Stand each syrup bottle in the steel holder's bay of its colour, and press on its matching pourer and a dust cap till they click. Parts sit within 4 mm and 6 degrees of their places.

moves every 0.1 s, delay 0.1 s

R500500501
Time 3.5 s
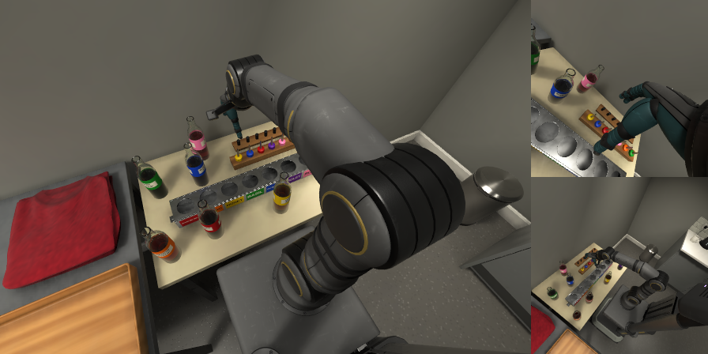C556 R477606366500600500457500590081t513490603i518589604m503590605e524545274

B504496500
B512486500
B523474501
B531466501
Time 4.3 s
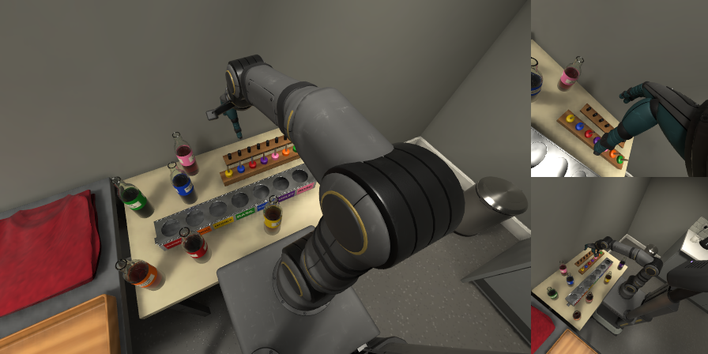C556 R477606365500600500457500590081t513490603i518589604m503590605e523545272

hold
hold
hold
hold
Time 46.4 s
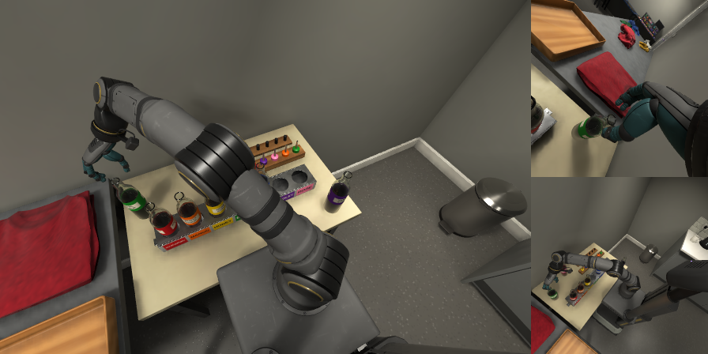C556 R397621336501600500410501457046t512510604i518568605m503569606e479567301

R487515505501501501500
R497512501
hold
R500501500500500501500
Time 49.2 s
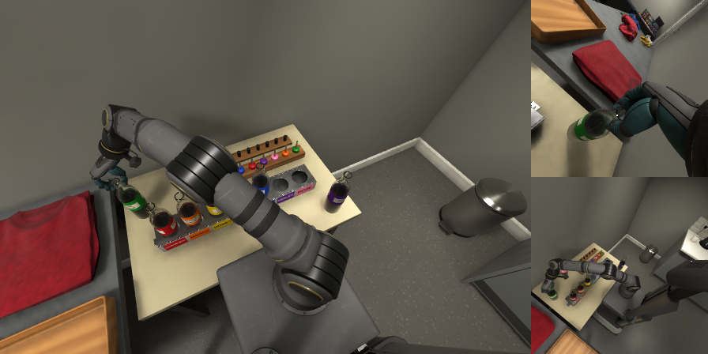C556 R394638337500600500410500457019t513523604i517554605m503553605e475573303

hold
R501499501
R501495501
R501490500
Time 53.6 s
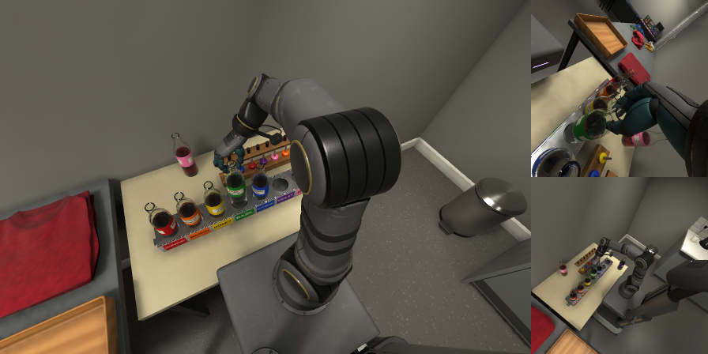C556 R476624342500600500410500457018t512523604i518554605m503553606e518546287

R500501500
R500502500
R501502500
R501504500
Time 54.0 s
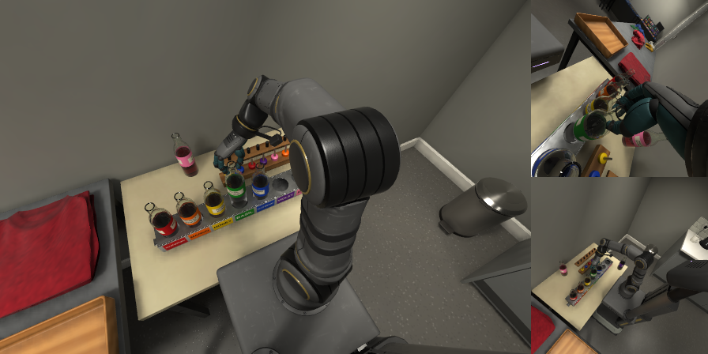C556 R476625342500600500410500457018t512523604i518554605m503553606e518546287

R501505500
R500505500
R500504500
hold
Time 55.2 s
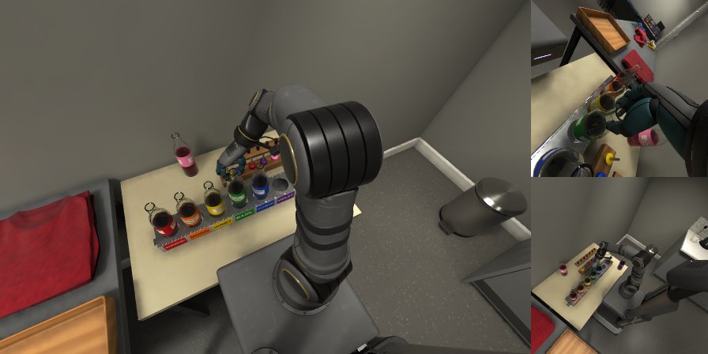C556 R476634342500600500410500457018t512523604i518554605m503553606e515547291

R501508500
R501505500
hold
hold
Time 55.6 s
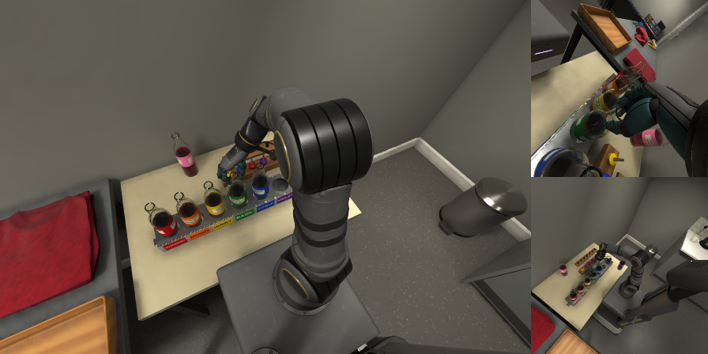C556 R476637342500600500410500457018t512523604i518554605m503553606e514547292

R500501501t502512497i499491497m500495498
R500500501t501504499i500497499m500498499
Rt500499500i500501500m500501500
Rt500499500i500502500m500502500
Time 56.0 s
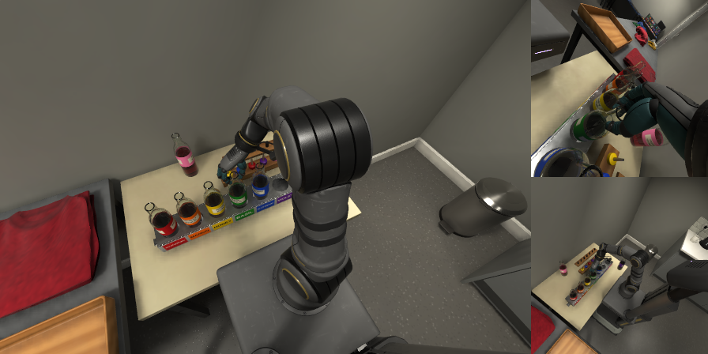C556 R476637342500600500410500457020t513521604i518554605m503553605e514547292

Rt500499500i500502500m500502500
R500497500t500499500i500503500m500503500
R500487500t500495500i500506500m500507500
R498477502t500489500i500511500m500512500
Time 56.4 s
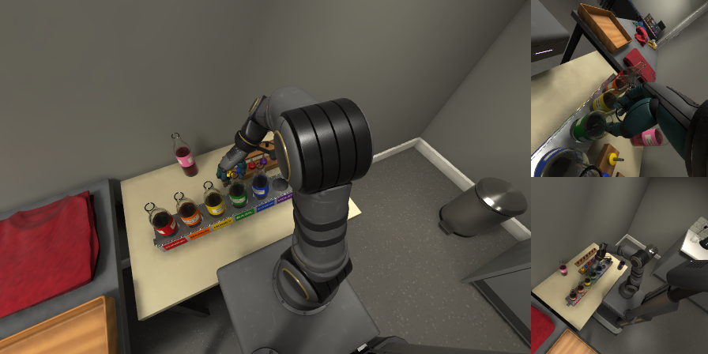C556 R476636342500600500410500457025t512519605i518558605m503556606e514547292

R489472509500502500500t501487499i500510500m500511500
R477475519500504500500t500493500
R463483530500506500500t500499500
R453490537500508500500e469512523
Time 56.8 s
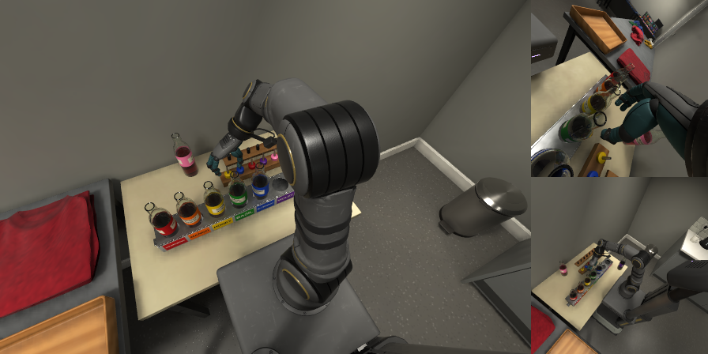C556 R471627346500600500408500460048t513508604i518568605m503568606e514547291

R448494540500510500500
R446495541500512500500
R447495542500513501500
R447496542500513501500
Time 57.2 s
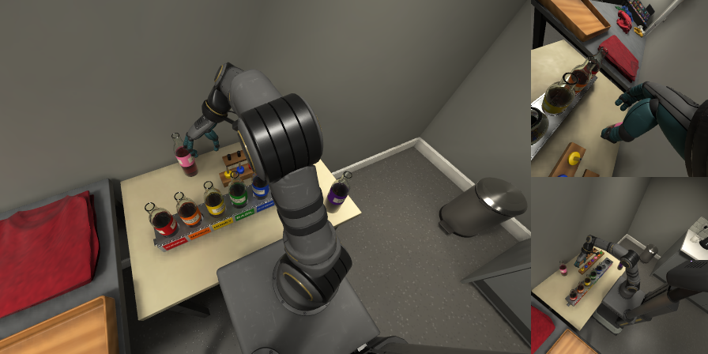C556 R453625360501600500404501472047t512509604i518568605m503569606e503552299

R448496542501512501500
R450496540501511501500
R455496536501509501500
R462497530501507501500
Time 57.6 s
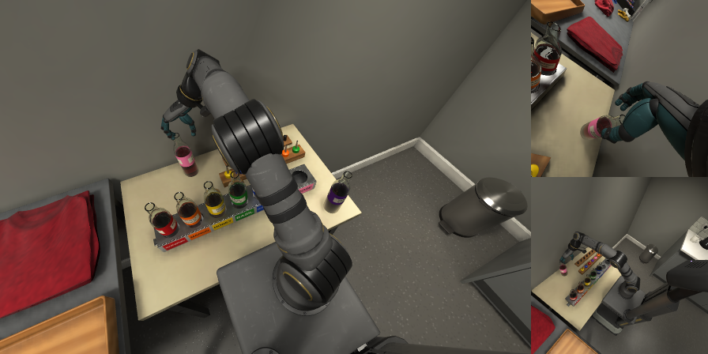C556 R433623375501600500401501487047t512509605i518568605m503569606e491565312

R474503521
R485509513501503501500
R494509506
hold
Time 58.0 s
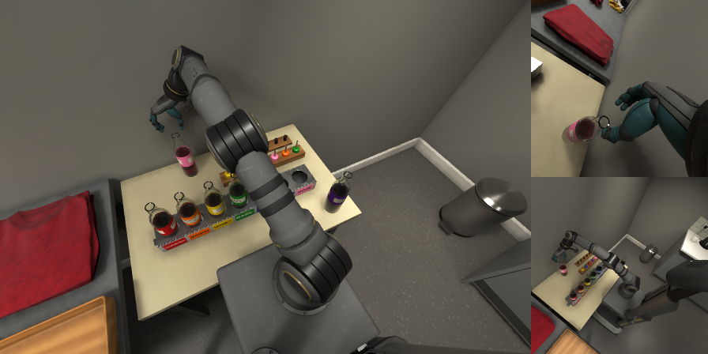C556 R426625381500600500400500491047t512509605i518568605m503569606e487572317

hold
hold
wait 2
R502509501t500504500i500497500m500497500
R503518501t500506500i500495500m500494500
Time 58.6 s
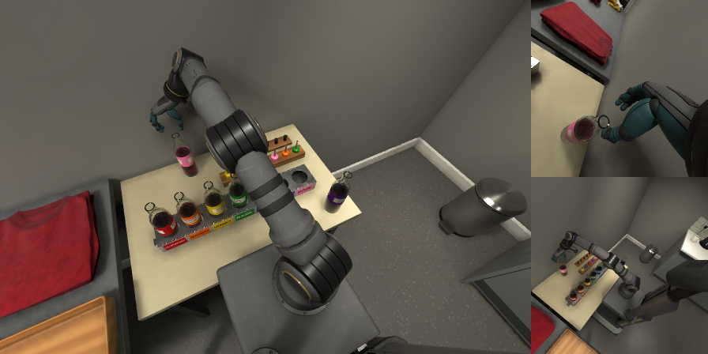C556 R425626381500600501400500491045t512510605i518568605m503568606e487573317

R503526500i500495500
R502526500t500505500i500495500m500494500
R502522500t500504500i500495500m500494500e495505501
R501516501t500504500i500495500m500494500
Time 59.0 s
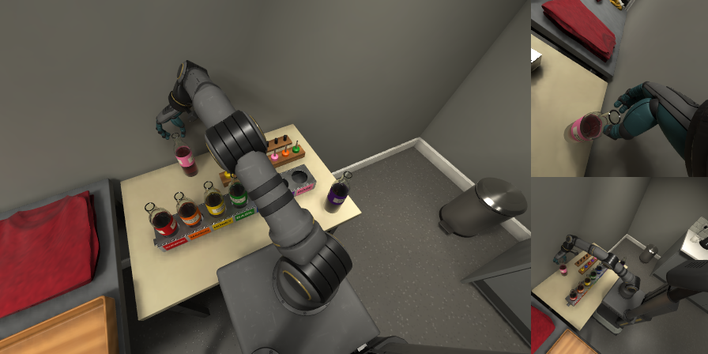C556 R426635381500600500400500491032t513516605i518561605m503560606e486574318

R501510500t500504500i500495500m500494500
R500505500t500504500i500495500m500494500
Rt500505500i500495500m500494500
Rt500505500i500495500m500499500
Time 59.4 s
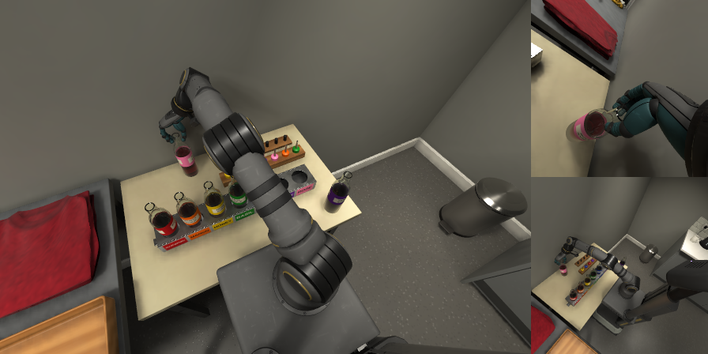C556 R426638381500600501400500491022t513520605i518556605m503554606e486575318

Rt500500499i500494500
Rt500506499i499496499m501496499
Rt501511497i499494497m501494497
Rt501513497i499494497m500495498
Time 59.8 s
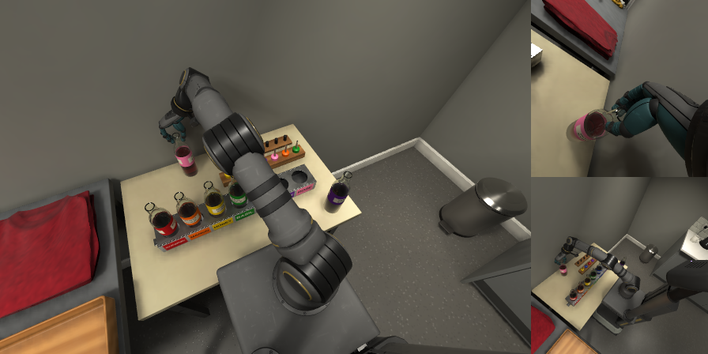C556 R426638381500600500400500491019t513521605i518553605m504553606e486575318

hold
hold
hold
hold
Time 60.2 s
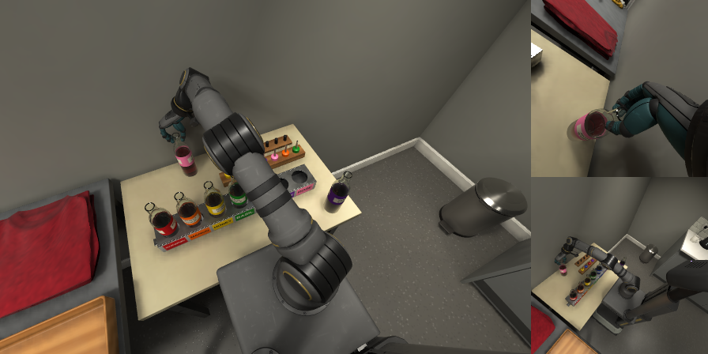C556 R426638381500600500400500491019t513522604i517554605m503553605e486575318

R501494500
R501489500
R501480500
R501472500t501513497i500492498m501495498
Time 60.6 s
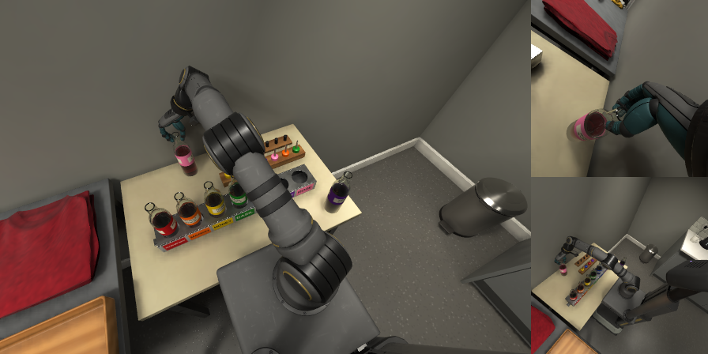C556 R426635381500600500400500491019t513522604i517554605m503553606e486574317

R503463500t501515496i500491498m501494498
R507458499t501516495i500490497
R513457499
R520460497m500493497
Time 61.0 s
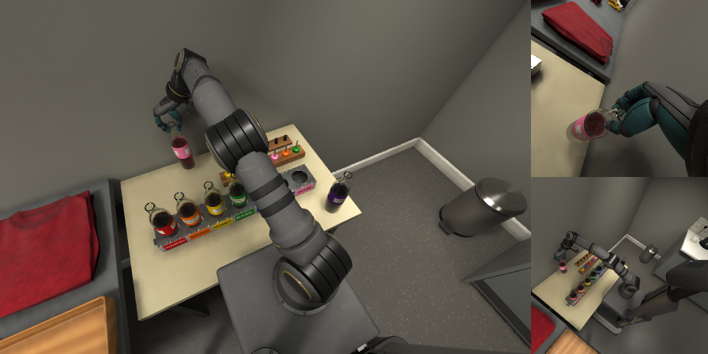C556 R427624381500600501400500491018t513523604i518554605m503553606e487572317

R529466496
R538472495
R548483494
R554491493
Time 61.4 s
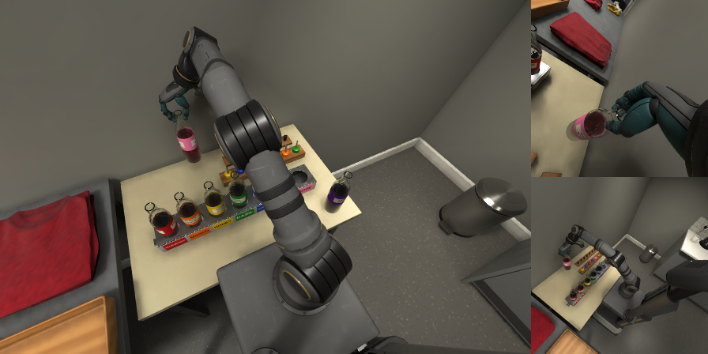C556 R440612379500600501400500491018t513523604i519553605m503553606e495562312

R560497492e522478483
R563498491e522480483
R565498491
R565498491
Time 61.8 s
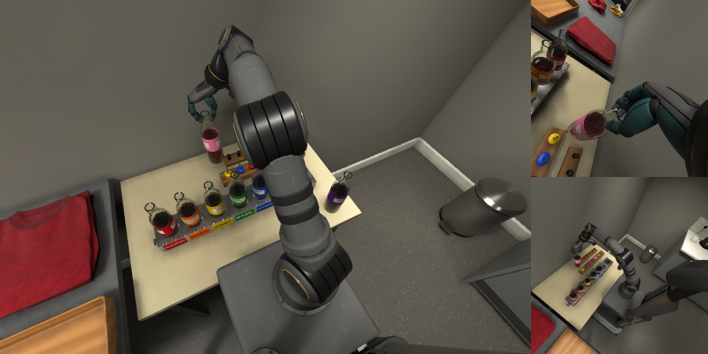C556 R459612377499600501400500491018t513523604i519553605m503553606e501556307

R566498491
R565498491
R565498491
R565498492
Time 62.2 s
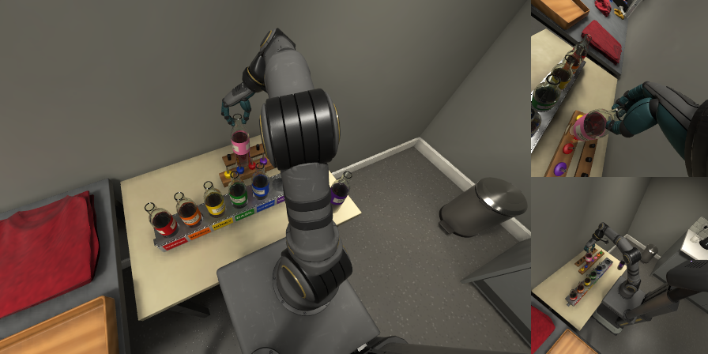C556 R482612374499600501400499491018t513523604i519553605m503553606e509551302

R565498492
R564499492
R562499491
R558500492
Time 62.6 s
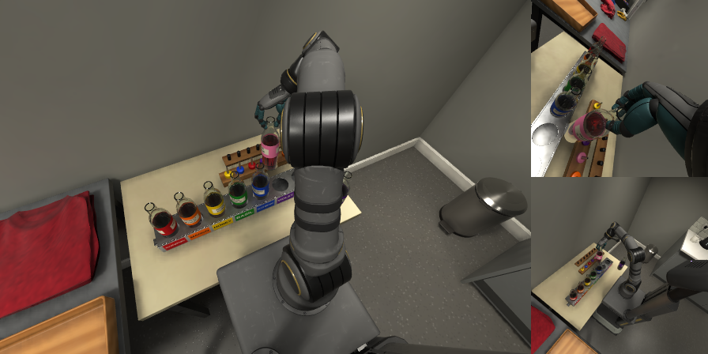C556 R505612371500600501400500491018t513523604i519553605m503553606e515550301

R552505493
R545512494
R535520496e502506514
R526524497
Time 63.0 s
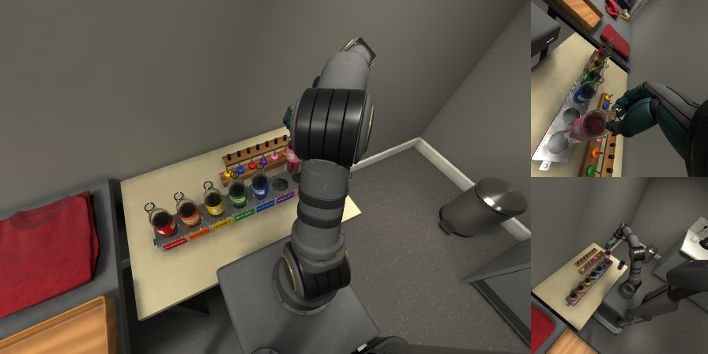C556 R525616368500600501400500491018t513523604i519553605m503553606e519551304

R517522498
R511517498
R505509499
hold
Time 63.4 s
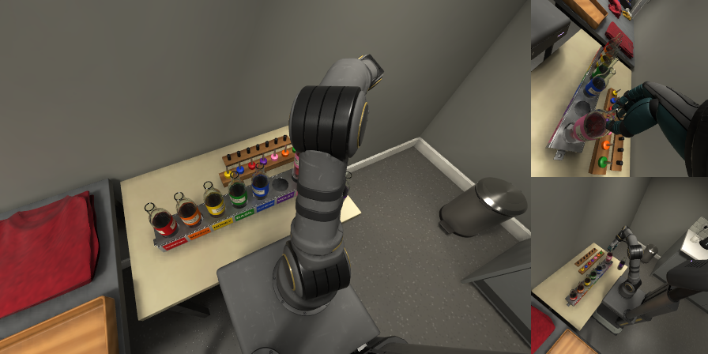C556 R530623367500600501400500491018t513523604i519553605m503553606e519552307

hold
hold
R499500500
R499501500
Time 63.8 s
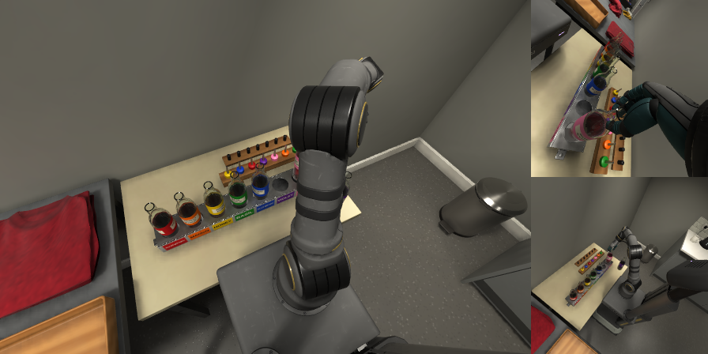C556 R530623367500600501400500491018t513523604i519553605m503553606e519553308

R499502500
R499503499
R499504499
R499505499
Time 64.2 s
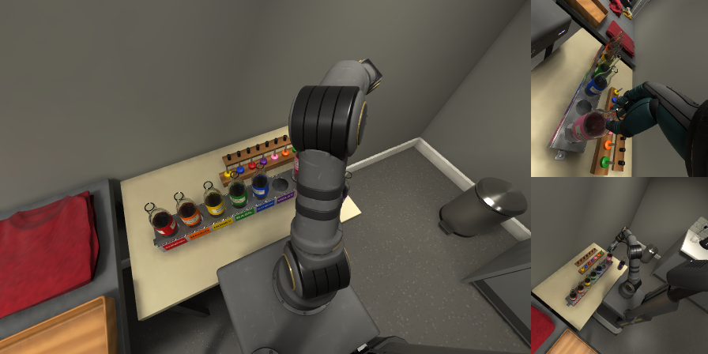C556 R529625367500600501400500491018t513523604i519553605m503553606e519553308

R500505500
R500504500
R500502500
hold
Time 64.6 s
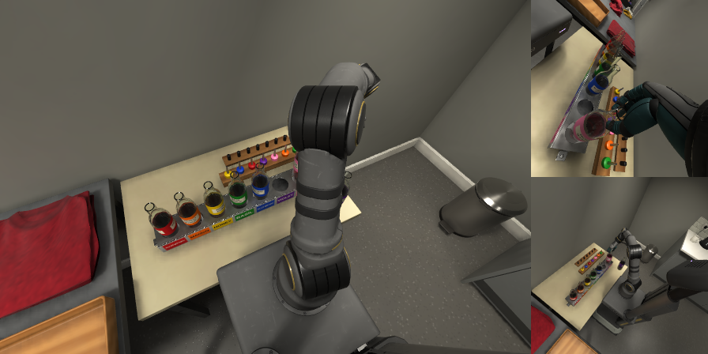C556 R529627367500600500400500491018t513523604i519553605m503553606e519553308

hold
hold
R500504500
R500510500
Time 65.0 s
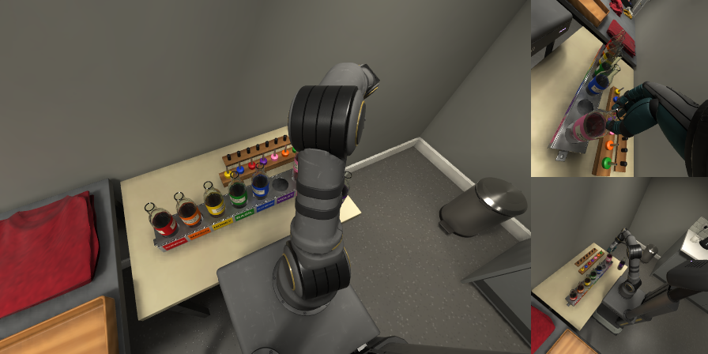C556 R529628367500600501400500491018t513523604i519553605m503553606e519553309

R500516500
R501518501
R501516501
R500513501
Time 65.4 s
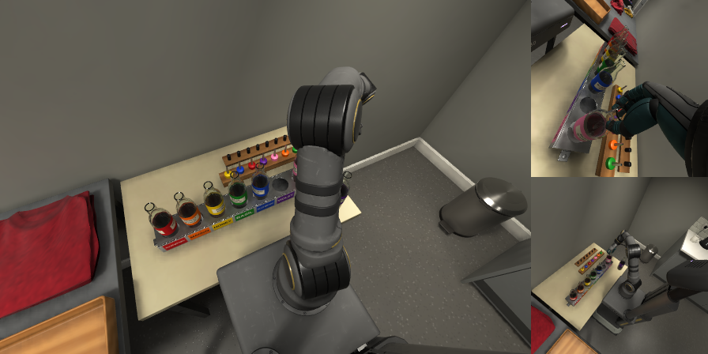C556 R529634367500600500400500491018t513523604i519553605m503553606e519555311

R500508500
R500505500
hold
R500500500
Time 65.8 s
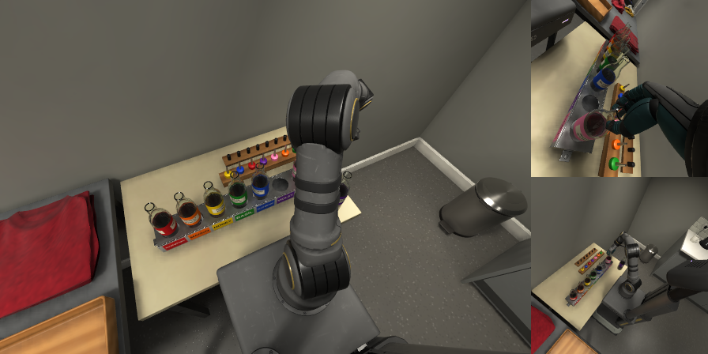C556 R529637367500600500400500491018t513523604i519553605m503553605e519556312

hold
hold
Rt501508498i499495498m501497499
Rt500501500i500500501m500500501
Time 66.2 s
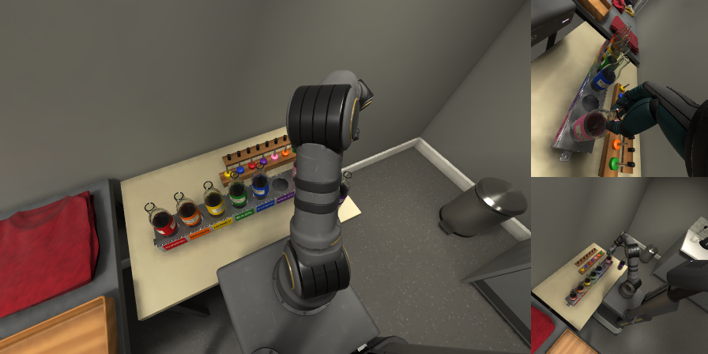C556 R529637367500600501400500491018t513522604i518553605m503553605e519556312

Rt500499500i500501500m500501500
Rt500499500i500501500m500502500
R500499501t500498499i500502499m500502499
R500497501t500498500i500503500m500503500
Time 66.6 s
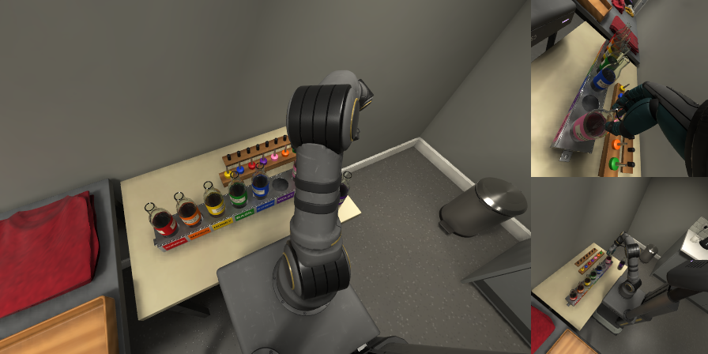C556 R529637367500600501400500491022t513520604i519556605m503555606e519555312

R500488500t500492500i500510500m500510500
R501478499t500489500i500512500m500513500
R509472492500502500500t500492500
R519473484499505500500i499505500
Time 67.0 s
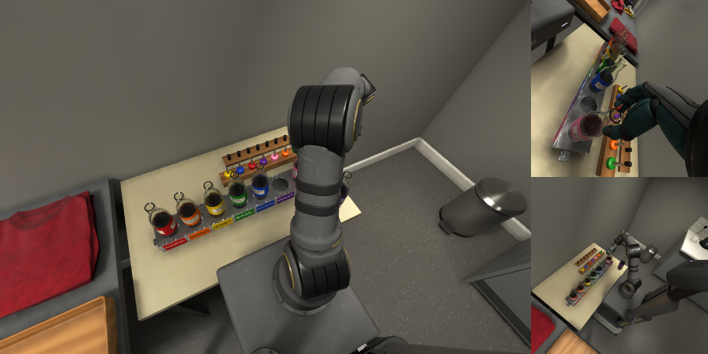C556 R530632367500600501400500491041t513512604i519566605m503565606e519554311

R532480473499508500500
R541487466499511500500
R546491462500513500500
R545493462500514500500
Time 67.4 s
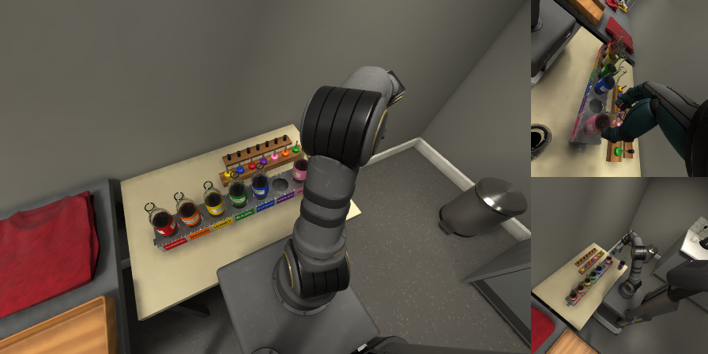C556 R541625357500600500400500502046t513510604i518569605m503568606e523550303

R540493466500512500500
R533496472499509500500
R522502481499505500500e502500500
R512508490
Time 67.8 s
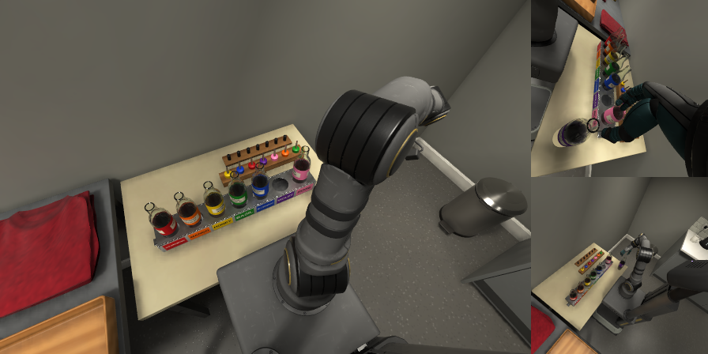C556 R556623344500600500401500516046t513510604i518569605m503569606e527548296

R505509497
hold
hold
hold
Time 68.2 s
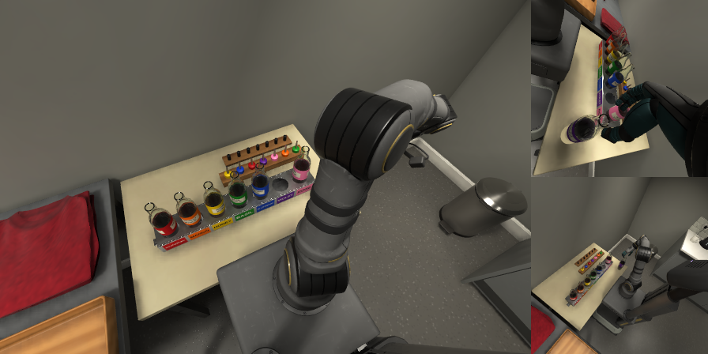C556 R557626343500600500401500517046t513510604i518569605m503569606e527549298

R500509500t500504500i500497500m501497500
R500518499t500506500i500495500m501495500
R501526499i500495500m500494500
R501526499t500504500i500495500m500494500
R501522500t500504500i500495500m500494500
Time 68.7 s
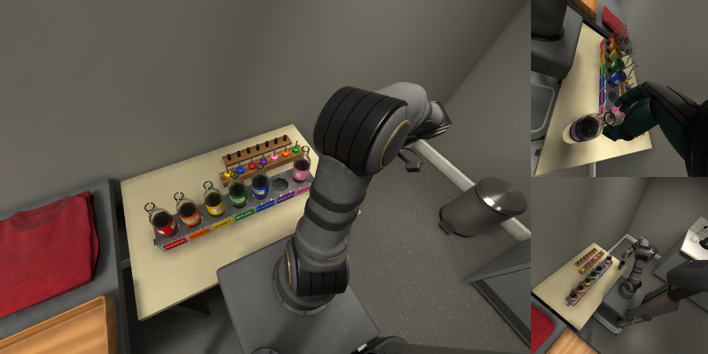C556 R557632343500600500401500517036t513515604i518564606m504563606e527550302

R500517500i500494500m500494500
R499510500t500504500i500494500m500494500
R499505500t500504500i500494500m500494500
Rt500504500i500494500m500499500
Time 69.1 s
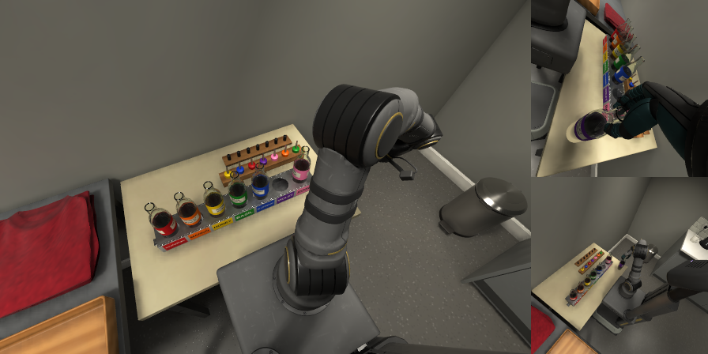C556 R557638343500600500401500517027t513518604i518558606m504557606e528551305

Rt500504500i500494500
Rt500499500i500498499m500499499
Rt500505499i500495498m500496499
Rt501512497i500492497m500494498
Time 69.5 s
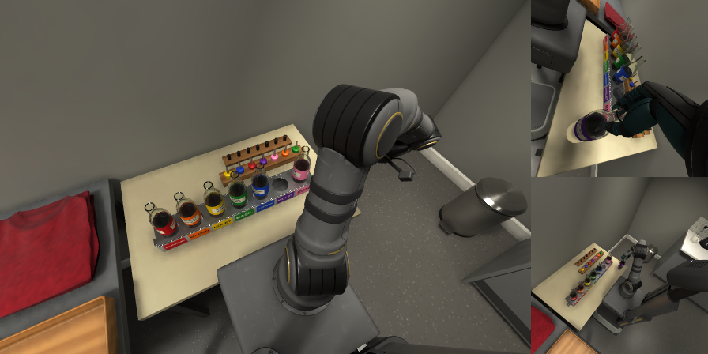C556 R557638343500600500401500517022t513520605i518554606m504555605e528551305

Rt501517495i499490497m500494498
R500500501
Rt501510498i499492498
hold
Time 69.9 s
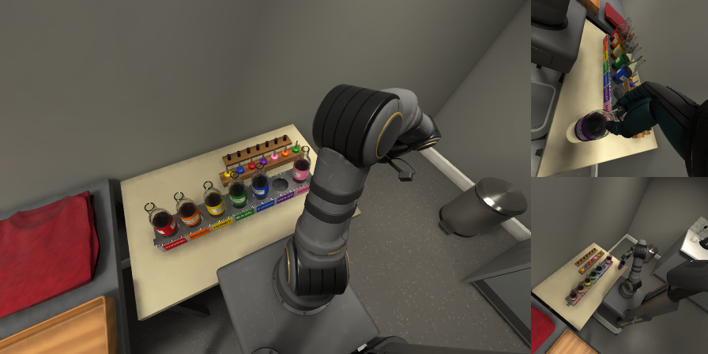C556 R557638343500600500401500517018t513522604i517553605m503554605e528552305

R500499500
R500495500
R500490500
R500483501t501513497
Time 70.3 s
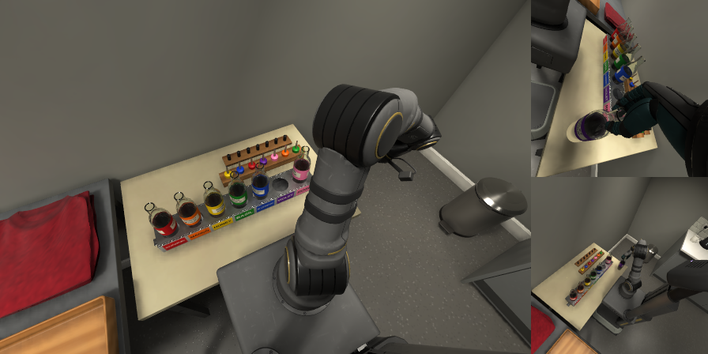C556 R557637343500600500401500517019t513521604i517552605m503553605e527551304

R500476501t501514496i500492497
R500470501t501516496i500491497
R500467500t501516495i500490496m500494498
R498470500
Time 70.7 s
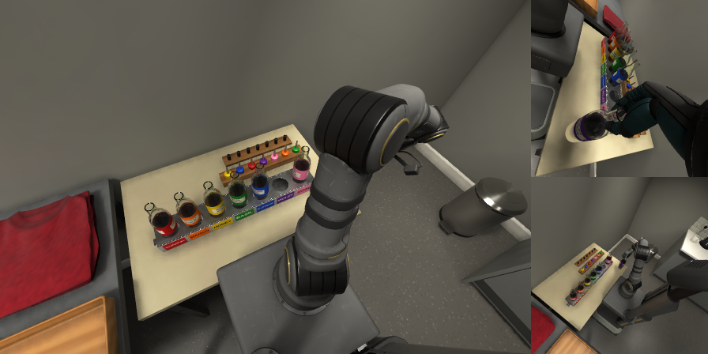C556 R557629343500600500401500517018t513522604i518552605m503553605e527549299

R494475499
R489484499
R482492498
R473497498
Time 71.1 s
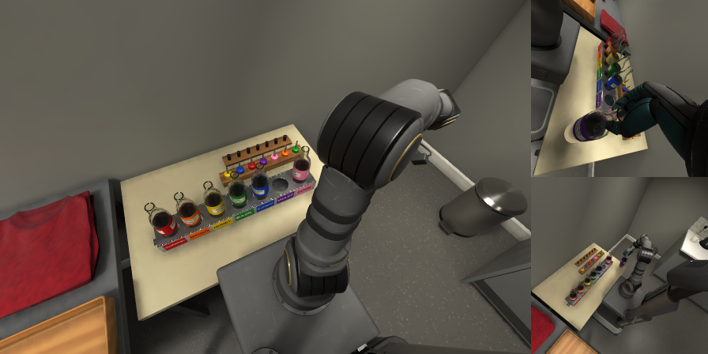C556 R555621342500600500401500517018t513522604i518552605m503553605e527547292

R465499498
R457499500
R452499503
R448498509
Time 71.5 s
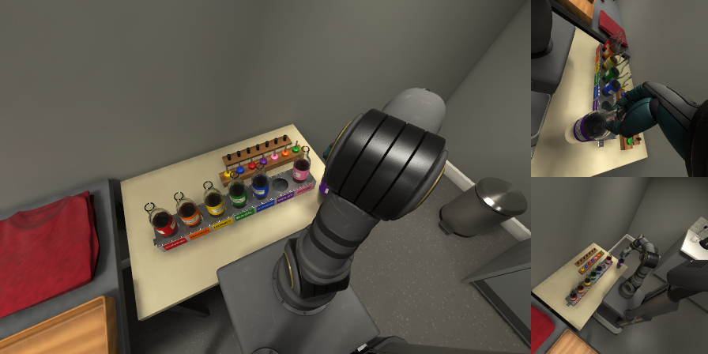C556 R542622342500600500401500517018t513522604i518552605m503553605e527545280

R448498514
R451498520
R456499524
R462498527
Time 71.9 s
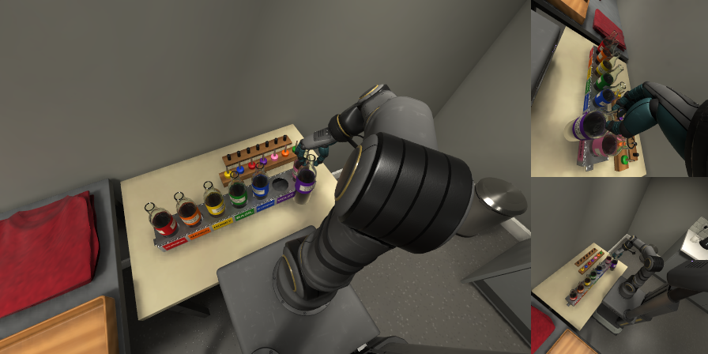C556 R524621347500600500401500517018t513522604i518552605m503553605e527545278

R469499527
R478498524
R485499519
R491502513
